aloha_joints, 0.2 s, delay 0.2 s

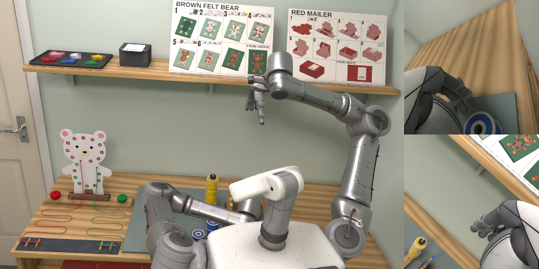R joints 123 59 -62 108 99 -102 78, 533 -92 582, 0 0 -100, 100 0 0, 104, tips 9 -10 133, 25 112 135, 6 113 135, -11 113 131. L joints 75 21 -88 118 41 -57 54, 438 -187 53, 0 0 -100, -35 94 0, 64, tips 12 -11 134, 26 -90 135, 6 -91 136, -11 -44 71. Torso joints 652. Base. Camera -527 322 1058, 87 -19 -46, -18 -98 7
[1.316, 0.371, -1.534, 2.065, 0.717, -0.991, 0.948, 0.61, 0.012, -0.011, 0.134, 0.026, -0.090, 0.135, 0.006, -0.091, 0.136, -0.011, -0.044, 0.071, 2.149, 1.031, -1.083, 1.878, 1.736, -1.781, 1.360, 1.00, 0.009, -0.010, 0.133, 0.025, 0.112, 0.135, 0.006, 0.113, 0.135, -0.011, 0.113, 0.131, 0.652, 0.000, 0.000, 0.000]

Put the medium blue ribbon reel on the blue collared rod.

[1.278, 0.359, -1.555, 2.036, 0.676, -0.977, 0.939, 0.46, 0.013, -0.018, 0.134, 0.026, -0.083, 0.135, 0.006, -0.083, 0.136, -0.011, -0.044, 0.071, 2.149, 1.031, -1.083, 1.878, 1.736, -1.781, 1.360, 1.00, 0.009, -0.010, 0.133, 0.025, 0.112, 0.135, 0.007, 0.113, 0.135, -0.011, 0.113, 0.131, 0.652, 0.000, 0.000, 0.000]
